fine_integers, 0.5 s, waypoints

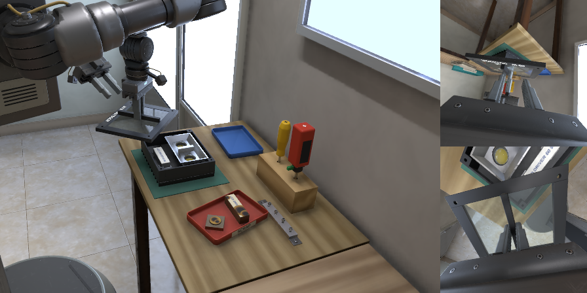R 398 -90 111, 0 1 -100, -87 -50 0, 11. L 381 27 149, 21 -80 -57, 97 26 0, 36. Base. Camera -219 -1026 658, 63 59 -50, 71 -70 6
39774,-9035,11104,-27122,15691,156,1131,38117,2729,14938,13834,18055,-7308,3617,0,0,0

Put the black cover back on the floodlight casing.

39426,-20705,9838,-30496,7417,94,17,38121,2743,14917,13831,18058,-7307,3617,19,-1,-1
